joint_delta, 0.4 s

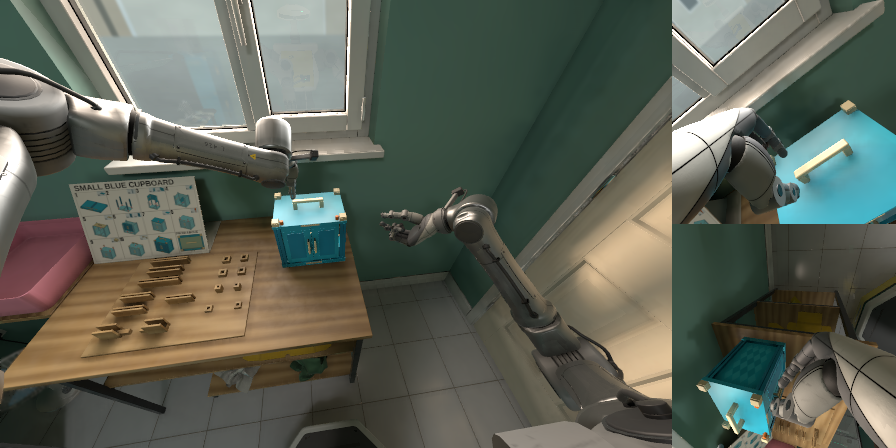R joints 16 40 -5 126 68 -77 165, 614 -215 256, 56 83 -3, -2 -3 -100, 7, tips 16 33 134, 17 68 136, 7 47 80, -11 43 71. L joints 103 42 -107 98 63 -56 93, 747 52 297, 1 0 -100, -100 -1 -1, 24, tips 14 -22 133, 17 -80 137, 7 -46 77, -11 -43 69. Torso joints 752. Base. Head -7 42. Camera 139 -12 696, 73 -9 -68, -12 -99 0

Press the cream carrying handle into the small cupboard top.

R501501501500501499501501t500500500i500501500m500500500r500500500 L524606489578514509463501t500501501i499500498m500499503r500500502 T498 B500500500
